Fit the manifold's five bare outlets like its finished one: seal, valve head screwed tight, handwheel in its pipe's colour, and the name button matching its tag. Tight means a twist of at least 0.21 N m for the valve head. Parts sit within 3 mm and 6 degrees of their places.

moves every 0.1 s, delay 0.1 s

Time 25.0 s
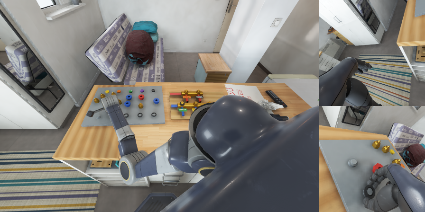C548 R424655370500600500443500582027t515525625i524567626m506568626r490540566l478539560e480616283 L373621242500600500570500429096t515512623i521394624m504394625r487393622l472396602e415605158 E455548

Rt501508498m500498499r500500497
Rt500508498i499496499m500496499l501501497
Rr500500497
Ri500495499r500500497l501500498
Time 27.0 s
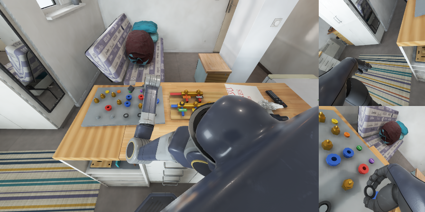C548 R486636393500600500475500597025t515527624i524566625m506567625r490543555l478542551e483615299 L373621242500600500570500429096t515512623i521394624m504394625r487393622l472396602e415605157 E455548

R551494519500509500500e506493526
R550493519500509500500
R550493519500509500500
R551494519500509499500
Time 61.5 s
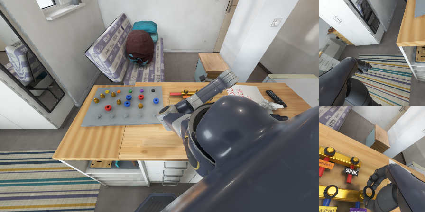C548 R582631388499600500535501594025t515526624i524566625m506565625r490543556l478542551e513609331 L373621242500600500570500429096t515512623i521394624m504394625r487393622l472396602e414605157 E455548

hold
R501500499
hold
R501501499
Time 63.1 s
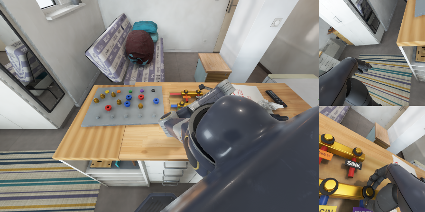C548 R583643388500600500535500594026t515525624i523566625m506566625r490542558l478541553e514614326 L373621242500600500570500429096t515512623i521394624m504394625r487393622l472396602e414605157 E455548

Re498498501
R500501499
hold
hold
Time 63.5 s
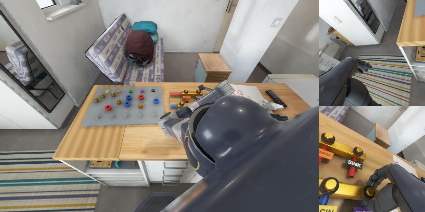C548 R583644388500600500535500594026t515525624i524567625m506566625r490542558l478541553e513614326 L373621242500600500570500429096t515512623i521394624m504394625r487393622l472396602e415605158 E455548

Rt500504500
Rt500501500i500499500m500499500
Rt500499500i500501500m500501500
Rt500498500i500502500m500502500
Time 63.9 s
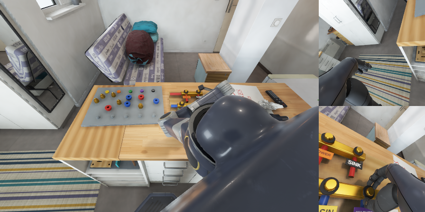C548 R583644388500600500535500594027t515524624i524567625m506566625r490542558l478541553e513614326 L373621242500600500570500429096t515512623i521394624m504394625r487393622l472396602e415605158 E455548

Rt500497500i500504500m500504500
Rt500496500i500504500m500504500
Rt500497500
Ri500502500m500504500r500500502l500500502
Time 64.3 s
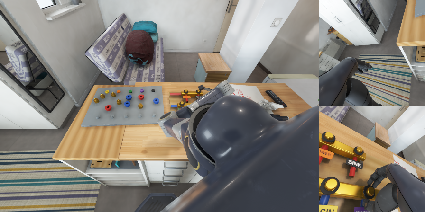C548 R583644388500600500535500594035t515521624i524571625m506570625r490542558l478541553e513614326 L373621242500600500570500429096t515512623i521394624m504394625r487393622l472396602e415605157 E455548

Rr500498503
Ri500501500r500497504l501498503
Ri500501500r500498503l501498503
Rr500500502l501499504
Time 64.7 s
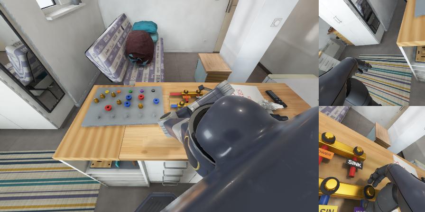C548 R583644388500600500535500594038t515520624i524573625m506573625r490539563l479539556e513614326 L373621242500600500570500429096t515512623i521394624m504394625r487393622l472396602e415605157 E455548

R501497499r500500502l500500503
R501492499r500500502
R499486500r500500502l500500501
R494477500r500501501
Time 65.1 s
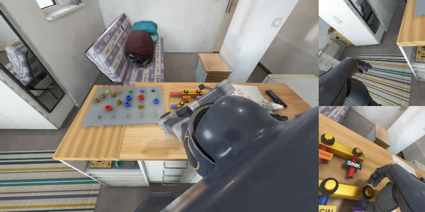C548 R583641388500600500535500594038t515520624i524573625m506573625r490539565l479539559e513613327 L373621242500600500570500429096t515512623i521394624m504394625r487393622l472396602e414605157 E455548

R486470499500499500500r500501501
R471472500500497500500
R458478500500496501500t500499500i500502500m500501500
R451488500500495501500e473501487
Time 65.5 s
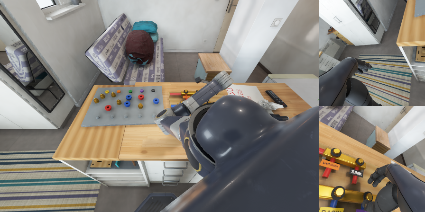C548 R571630388500600501532500595039t515520624i524573625m506574625r490540566l479539559e507611326 L373621242500600500570500429096t515512623i521394624m504394625r487393622l472396602e414605157 E455548

R450496500499494500500
R449501501499494500500
R449504501500495500500
R449506501500495501500
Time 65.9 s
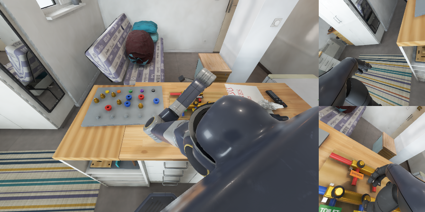C548 R548629389501600500523500597040t515519624i524575625m506574625r490540566l479539559e496614316 L373621242500600500570500429096t515512623i521394624m504394625r487393622l472396602e415605157 E455548

R449505501500494501500
R449505501500494500500
R449505501500494500500e485502477
R449505501500494501500
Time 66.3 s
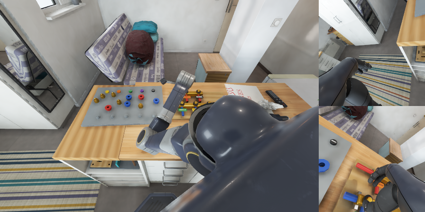C548 R525632390500600500515500599040t515519624i524575625m506574625r490540566l479539559e489617305 L373621242500600500570500429096t515512623i521394624m504394625r487393622l472396602e415605158 E455548

R449505501500495501500
R449506500500495500500
R449506501500494500500
R450505501500494500500
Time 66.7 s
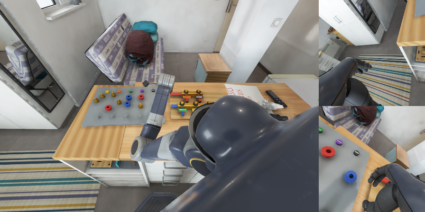C548 R501635390500600500506500600040t515519624i524575625m506574625r490540566l479539559e486617297 L373621242500600500570500429096t515512623i521394624m504394625r487393622l472396602e415605158 E455548

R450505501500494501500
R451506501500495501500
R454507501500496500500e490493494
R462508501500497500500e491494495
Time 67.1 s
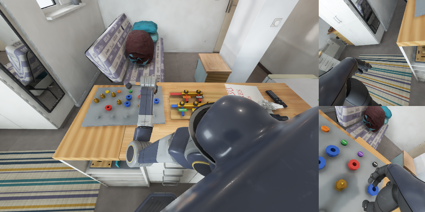C548 R479638391500600500499500600040t515519624i524575625m506574625r490540566l479539559e482615294 L373621242500600500570500429096t515512623i521394624m504394625r487393622l472396602e415605158 E455548

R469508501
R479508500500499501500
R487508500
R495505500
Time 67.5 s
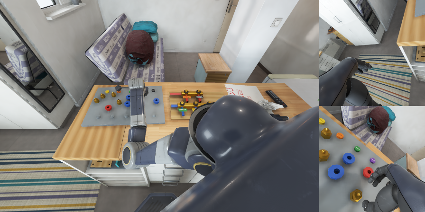C548 R468641391500600499497500600040t515519624i524575625m506574625r490540566l479539559e480614293 L373621242500600500570500429096t515512623i521394624m504394625r487393622l472396602e415605157 E455548

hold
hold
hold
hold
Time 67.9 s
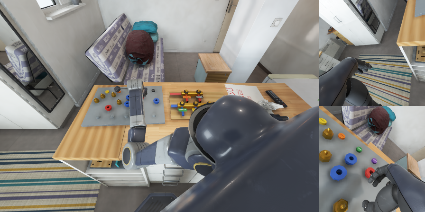C548 R468642391500600500497500600040t515519624i524575625m506574625r490540566l479539559e480614292 L373621242500600500570500429096t515512623i521394624m504394625r487393622l472396602e415605158 E455548

R500494498500499500500
R498488495
R492491487501498500500
R486498479501497500500
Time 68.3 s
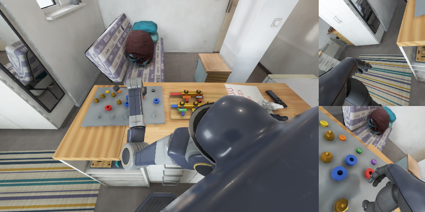C548 R466639389500600500495500600040t515519624i524575625m506574625r490540566l479539559e480615290 L373621242500600500570500429096t515512623i521394624m504394625r487393622l472396602e415605157 E455548

R486502478500497500500
R488504481
R492507487500499500500
R496508493500499500500
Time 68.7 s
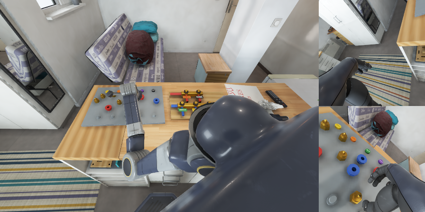C548 R460641381500600501492499600040t515519624i524575625m506574625r490540566l479539559e482618284 L373621242500600500570500429096t515512623i521394624m504394625r487393622l472396602e415605158 E455548

R499505497
hold
hold
R501507499
